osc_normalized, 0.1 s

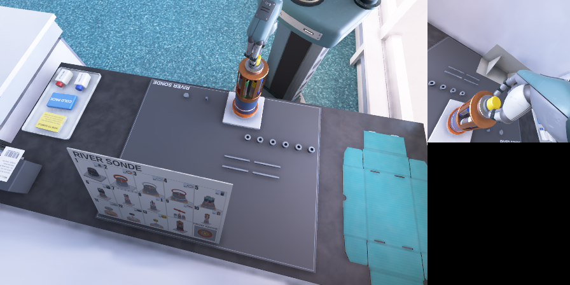R 461 111 302, 0 0 -100, 97 24 0, 18, tips 11 24 124, 20 68 125, 6 45 70. Base. Camera 823 347 732, -23 -28 -93, -74 68 -2

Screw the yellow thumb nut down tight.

[0.000, 0.000, 0.000, 0.000, 0.000, 0.000, 0.87, -0.003, 0.013, 0.000, 0.006, -0.011, 0.001, 0.000, 0.000, 0.000, 0.000, 0.000, 0.000]
